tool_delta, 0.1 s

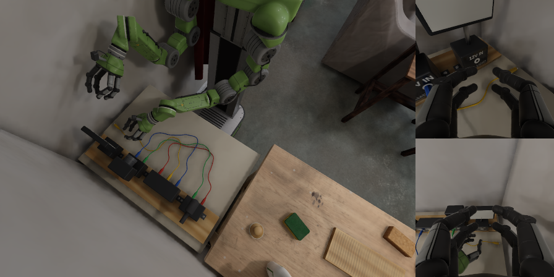R -380 663 426, -49 50 -71, -83 0 56, 27, tips 18 -21 146, 18 21 146, -18 21 147, -18 -21 147. L -350 937 378, -81 53 -26, -30 0 95, 26, tips 18 21 146, 18 -21 146, -18 -21 147, -18 21 147. Base. Camera 1007, 4 93 35, 100 -4 0

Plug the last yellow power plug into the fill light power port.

R500500500500500500499m500500500r500499500 L509529515475502515499t500499500m500500500r500500500 B500500500
